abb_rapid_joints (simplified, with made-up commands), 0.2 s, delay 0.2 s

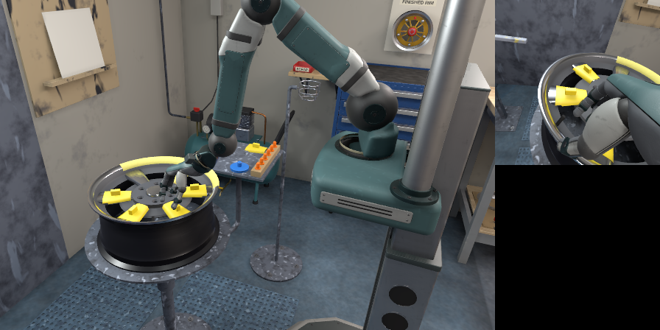R joints -14 44 127 -34 46, 542 155 122, 13 48 -87, 93 -36 -6, 24, tips 15 19 125, 15 74 125, 7 44 74. Torso joints 725. Base. Camera 1 873 698, 34 -82 -46, -92 -40 2
MoveAbsJ [-13.9,44.1,127.0,-34.2,45.7], v10, fine, tool0;
g_MoveTo 24.4;
Set_thumb [14.6,19.4,124.6];
Set_index [14.9,73.8,125.4];
Set_middle [6.7,43.9,74.4];
Set_torso [725.2];
Set_base [0.0,0.0,0.0];

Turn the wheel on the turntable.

MoveAbsJ [-17.0,50.1,124.7,-37.8,59.8], v150, fine, tool0;
g_MoveTo 23.9;
Set_thumb [14.6,19.6,124.6];
Set_index [14.9,74.2,125.4];
Set_middle [6.6,44.0,74.5];
